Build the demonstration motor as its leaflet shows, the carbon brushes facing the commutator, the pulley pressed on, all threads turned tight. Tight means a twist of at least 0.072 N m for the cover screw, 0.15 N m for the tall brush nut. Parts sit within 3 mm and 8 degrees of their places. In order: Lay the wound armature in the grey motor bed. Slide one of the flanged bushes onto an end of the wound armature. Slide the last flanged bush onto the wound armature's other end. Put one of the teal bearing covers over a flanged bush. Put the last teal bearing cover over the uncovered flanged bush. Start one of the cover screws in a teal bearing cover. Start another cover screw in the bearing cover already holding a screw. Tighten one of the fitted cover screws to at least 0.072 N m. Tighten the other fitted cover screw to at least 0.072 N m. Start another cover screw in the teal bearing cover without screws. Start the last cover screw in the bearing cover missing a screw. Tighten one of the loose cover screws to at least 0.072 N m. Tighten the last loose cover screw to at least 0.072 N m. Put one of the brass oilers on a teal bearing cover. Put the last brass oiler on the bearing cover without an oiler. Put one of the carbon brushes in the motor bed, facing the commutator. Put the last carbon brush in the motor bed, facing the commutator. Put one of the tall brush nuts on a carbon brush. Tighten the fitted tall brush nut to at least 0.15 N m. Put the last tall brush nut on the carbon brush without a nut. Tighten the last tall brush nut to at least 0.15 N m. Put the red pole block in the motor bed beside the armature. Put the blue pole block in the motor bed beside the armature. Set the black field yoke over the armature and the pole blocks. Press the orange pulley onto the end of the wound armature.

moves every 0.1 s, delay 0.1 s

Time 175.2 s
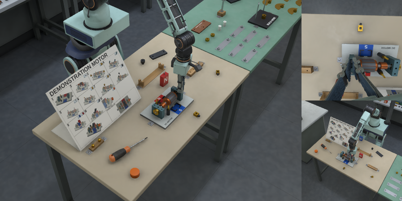C545 R534804575500600501453501412008e491673620

R501500500500558500500
R501499500500557500500
R501499500500558500500
R501499500500557500500
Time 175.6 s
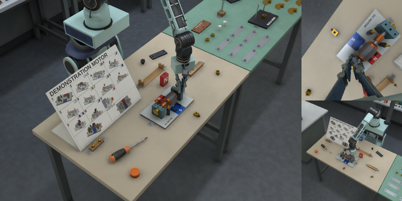C545 R534804575500600501402500481008e497675628

R501499500500558501500e514510518
R501499500500557501500
R501499500499557500500
R500499500499557500500
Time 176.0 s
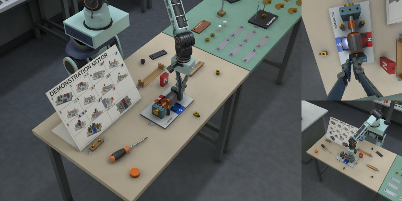C545 R534804575500600501423499563008e502679635

R501499500500557500500
R501499500500557500500e512513516
R501499500500558500500
R501499500500553501500
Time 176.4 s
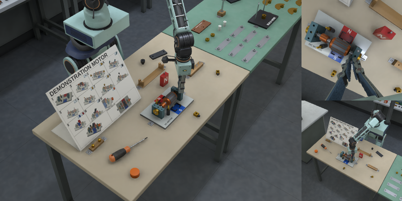C545 R534804575501600501510499599008e508685643

R501499500500533501500
R501499500500511500500
hold
hold
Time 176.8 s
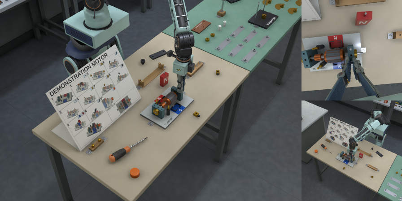C545 R534804575500600501549499587008e510687644

R501498500499488500510
R501498500499474500508
R500498500500459500500
R498501500501447500500e491489488
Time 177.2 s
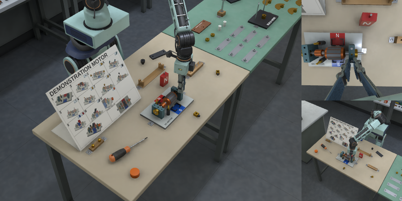C545 R534804575500600500533500594016e509686644

R499501500500442500500
R499500500500443500500
R499499500500442500500
R500500500500443500500
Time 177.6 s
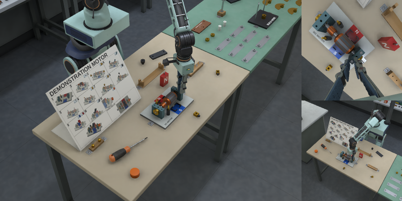C545 R534804575500600500451499587016e505681638

R500500501501443500500
R500500500501442500500
R500500499500443499500e489493486
R500500500500443500500
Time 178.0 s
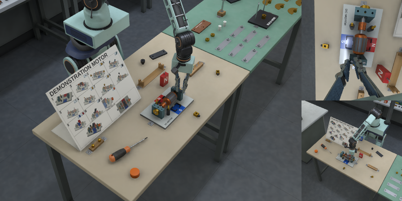C545 R534804575500600501402500518016e499676631

R500500501500442500500
R500500500500443500500
R499500500500443500500
R500500500500443500500
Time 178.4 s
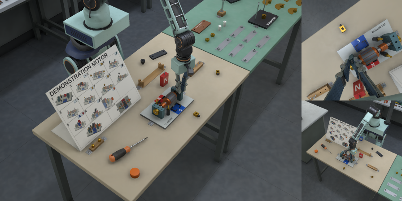C545 R534804575500600500424500436016e494674624

R500500500500443500500
R500500500501443500500
R500500500501443500500
R500500500500443500500
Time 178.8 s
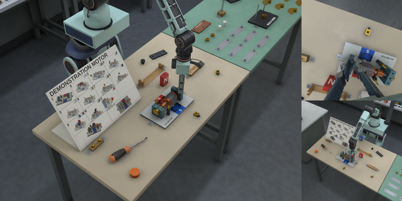C545 R534804575500600501501501400016e488672617

R500500500500443499500e489499487
R500500500500441499500
R499500500500443500500
R499500500500444500500
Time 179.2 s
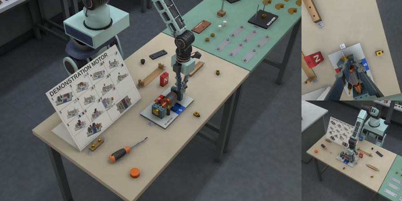C545 R534804575500600500578500438016e483672610

R500500500500442500500
R500500500500442500500
R500501500500442500500
R500502500500446500500
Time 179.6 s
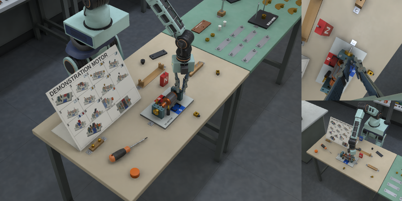C545 R534804575500600500598500520016e477673603

R500501500500468500500
R500501500501489500500
hold
hold
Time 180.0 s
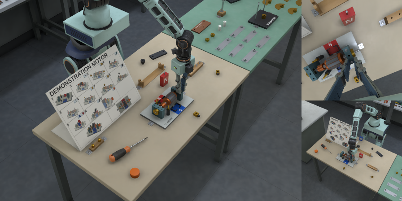C545 R534804575500600500575500566016e474675599

R500500500500512500492
R500500500500526500492
R500500500500540500485
R500500500500552500500
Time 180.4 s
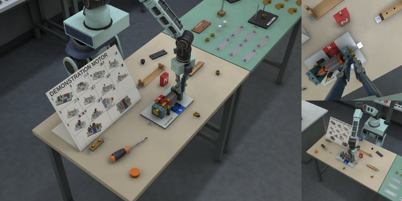C545 R534804575500600501586500551009e475675600

R500500500499557501500e516494520
R500500500500558501500
R500500500500557500500
R500500500500557500500
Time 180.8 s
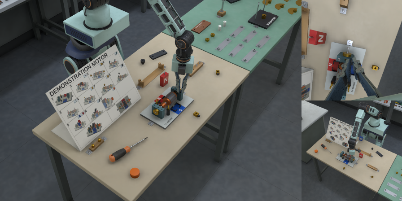C545 R534804575500600501596500470008e480673607

R500500500500559501500
R501500500500558501500
R501500500500558501500
R501499500500558501500
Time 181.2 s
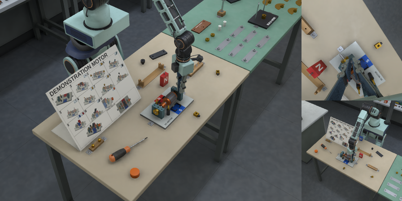C545 R534804575500600501539501408008e486672613

R501499500500557501500e515502520
R501499500499557500500
R501499500499558500500
R501499500500557500500
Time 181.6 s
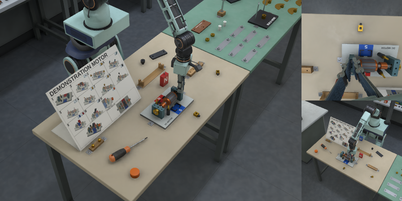C545 R534804575500600501453501412008e492673621

R501499500500558500500
R501499500500558500500
R501499500500557500500
R501499500500558500500
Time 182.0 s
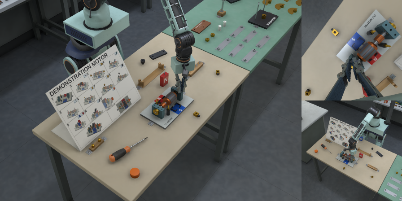C545 R534804575500600501402500480008e497675628

R501499500500557500500e514509518
R501499500500558500500
R501499500499558501500
R501499500499557501500
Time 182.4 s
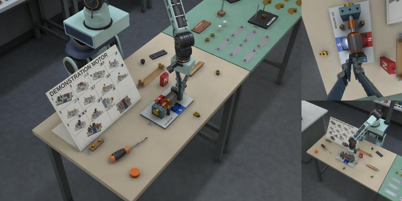C545 R534804575500600501423499564008e503679635

R501499500500558500500
R501499500500557500500
R501499500500557500500
R501499500500554500500e510514514
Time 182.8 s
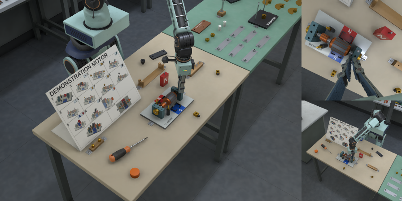C545 R534804575500600501499499600008e507684641

R501499500499533500500
hold
hold
hold
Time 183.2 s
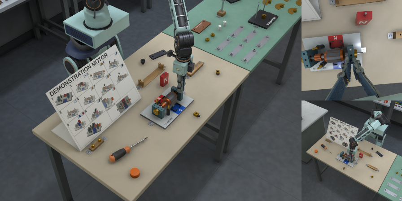C545 R534804575500600500549500587008e510688645

R501498500500488500510
R501498500500474500508
R500498500500460499500
R498500500501449500500
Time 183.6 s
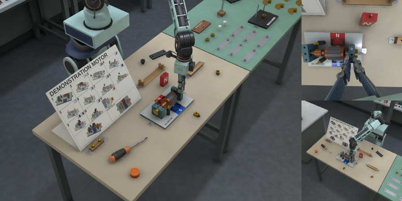C545 R534804575500600500532500595015e509686644

R499500499500445500500
R500500500500444500500
R499500501500445500500
R499500500500444500500
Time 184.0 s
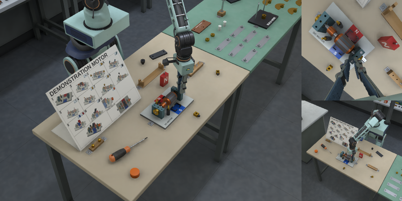C545 R534804575500600501453499588016e505681638

R499500500500443500500e490492487
R500500500500445500500
R500500500500445500500
R500500500500444500500
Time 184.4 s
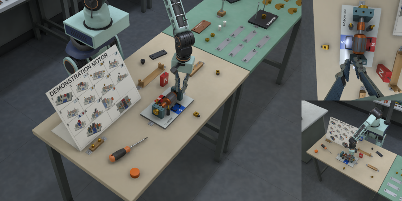C545 R534804575500600500402500522016e500677632

R500500500500444500500
R500500500500444500500
R499500500500444500500
R499500500500445500500
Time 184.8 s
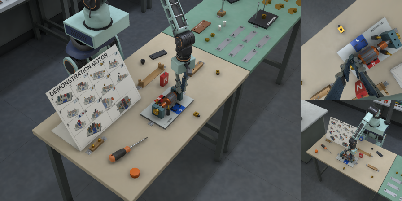C545 R534804575500600500420500440016e494674625

R500500500500444500500
R500500500501443500500e490498486
R500500500501444500500
R500500500500444500500
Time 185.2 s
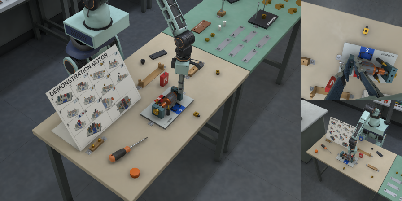C545 R534804575500600501493501400016e489672618

R500500500500444500500
R500500500500444500500
R500500500500444499500
R500500500500444499500
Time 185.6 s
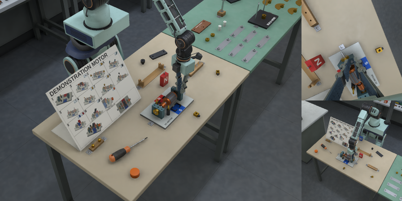C545 R534804575499600501571501429016e484672611

R500501500500444500500
R500502500500448500500
R500502500500467500500
hold
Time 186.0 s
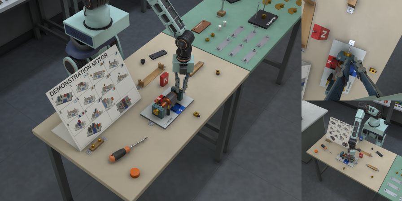C545 R534804575500600500600500505016e478673604

R500501500500499500500
hold
R500501500500503500484
R500500500500512500500
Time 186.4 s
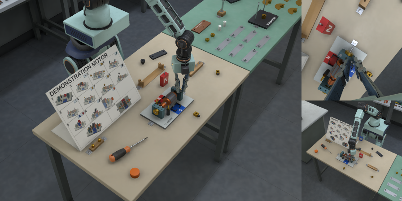C545 R534804575500600500599500516016e478673604

R500500500500524500500
R500500500500540500500
R500500500500551500500
R500500500500555500500e513497518
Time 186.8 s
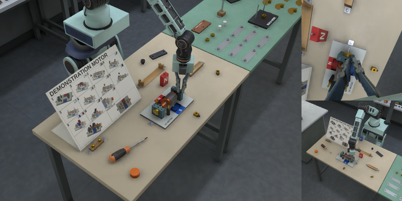C545 R534804575499600501598501480008e480673606

R500499500500556500500
R500499500500556501500
R500499500500557501500
R500499500500555501500
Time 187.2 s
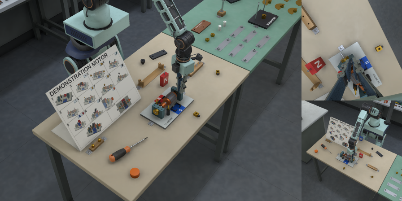C545 R534804575500600501548501412008e485672613

R500499500499556500500
R500499500499557500500
R500499500500556501500
R500499500500556501500
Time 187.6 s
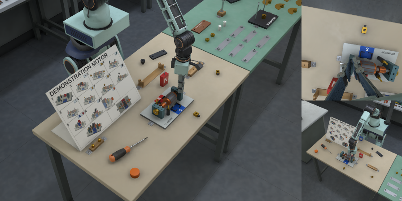C545 R534804575500600500466501406008e491672620

R500499500500556500500e514505518
R500499500500557500500
R500499500500553500500
R500499500499541500500
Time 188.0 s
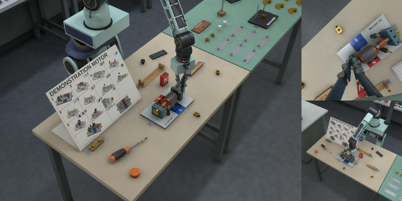C545 R534804575500600501407501464008e496675627

R500500500500480500500
hold
hold
R500500500
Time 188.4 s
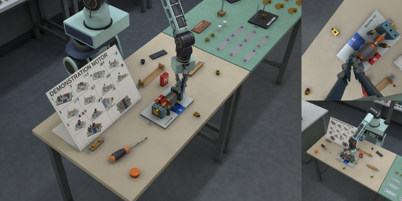C545 R534804575500600501406500466008e496675627

hold
R500500500500506500500
R501500499499517500500
R501499499499530501500
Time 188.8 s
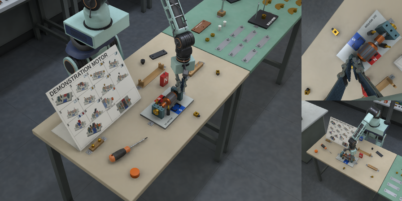C545 R534804575500600501405500470008e496675627

R501499499499542500500
R501499500499548500500
R501499500500549500500e512509516
R501500500500550500500
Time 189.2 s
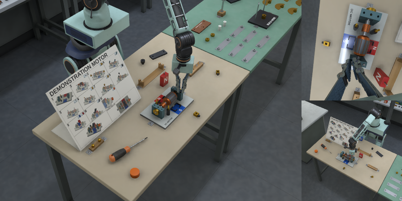C545 R534804575500600500404500527008e500677632

R501500500500550500500
R501500500499549500500
R501500499499549500500
R501500499500550500500
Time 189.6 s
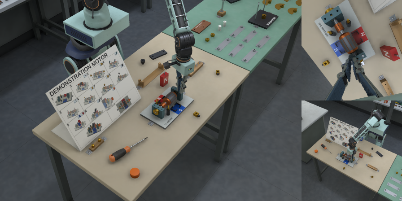C545 R534804575500600501448499586008e505681638

R501500499500549500500
R500500499499539500500
R500500499499519500500
hold
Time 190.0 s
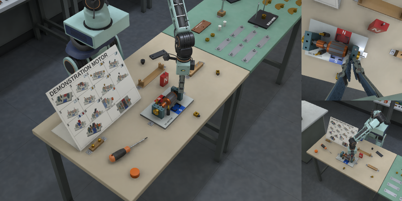C545 R534804575500600501515499599008e508685642

hold
R500500500500500500510
R500500500500500500508
hold
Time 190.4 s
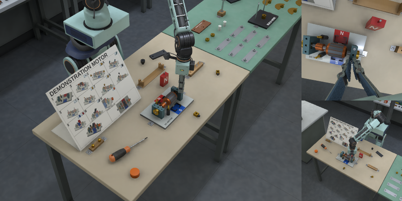C545 R534804575500600501519499598008e508685643

R500500500
R500498500500499500500
R500489502500494500500e498495505
R502481506500487500500
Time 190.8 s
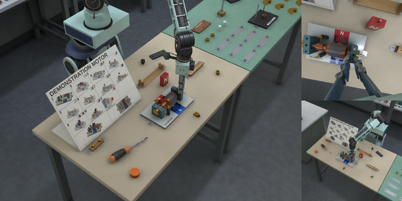C545 R534804575500600501519499598016e508685643

R507481518500473500500
R512488529500460500500
R514496534500452500500
R513501532500450501500
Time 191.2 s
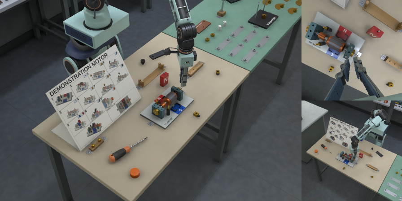C545 R537797582500600501479499598016e504678647

R512504530500450501500
R512504528500451500500
R512503526501450500500
R511503525501450500500e495494501
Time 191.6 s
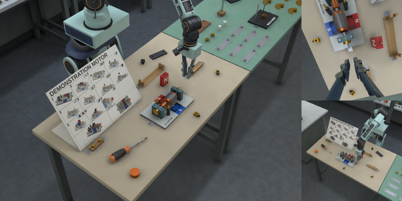C545 R543798596500600500417500556016e501673650

R511503525500451500500
R510504527500450500500
R510503525501451500500
R511503525501451500500
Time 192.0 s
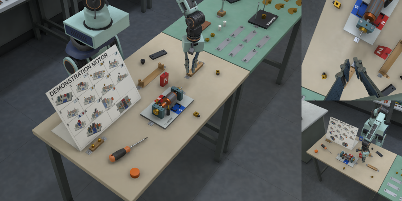C545 R547799607499600500402499483016e499670650

R511503526500451500500
R511503527500451500500
R512504528501451500500
R513504530501450500500
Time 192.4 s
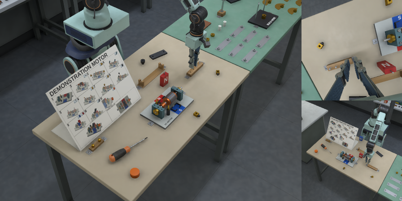C545 R552801619499600500441499419016e498669649

R514506532500451500500
R514508533500455500500
R510514525500465500500
R506517514501477500500e509510501
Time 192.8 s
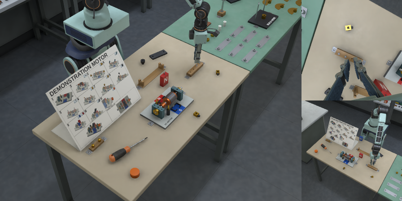C545 R558803633499600500511500401016e499671649

R503512507501488500500e506507501
R501505502
R500501500
hold
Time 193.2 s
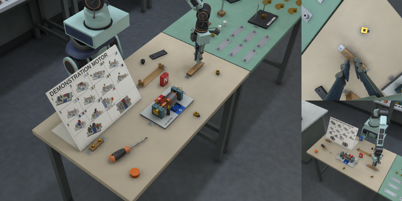C545 R560808637499600500533500406016e502674649

hold
R499508501
R498515501
R498516501
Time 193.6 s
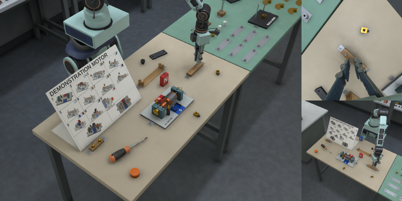C545 R560810637499600500533500405016e503675649

R500511500
R500506500
hold
hold
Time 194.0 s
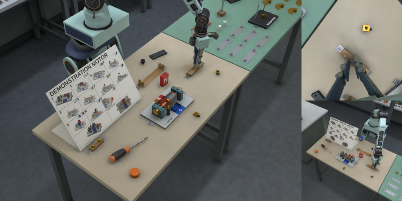C545 R559815637499600500533501405016e505678648

R500499500500500499484
hold
hold
hold
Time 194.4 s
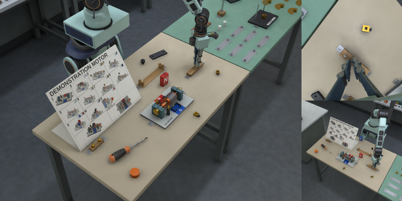C545 R559815637500600500532500405009e504678648

hold
hold
R500499500
R500489500
R498476497500498500500
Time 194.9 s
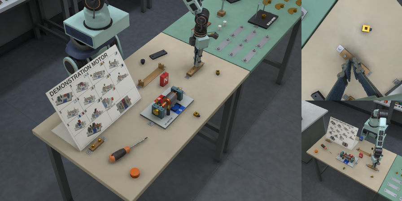C545 R559814637500600500532500405008e503676648

R493467487500492500500
R486466474500486501500
R479475460500481501500
R473486450500477501500
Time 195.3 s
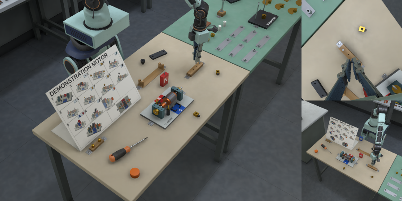C545 R556802631500600500543500410008e497669645

R471492446501473501500
R471494445501470500500
R471495445500469500500
R470495445499468500500
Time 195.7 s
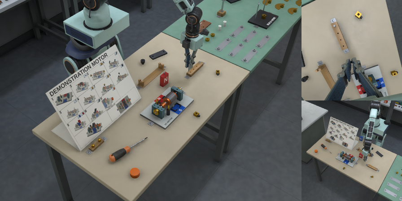C545 R544797609500600501575501434008e487664629

R470495446500467500500
R470495445500466500500e476501469
R470495445500467500500
R472495446499469500500
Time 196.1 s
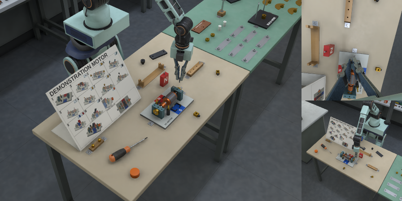C545 R531795584500600501598500478008e476664614

R471495445499471500500
R471495446500473500500
R473497450500478500500
R476499455499482500500
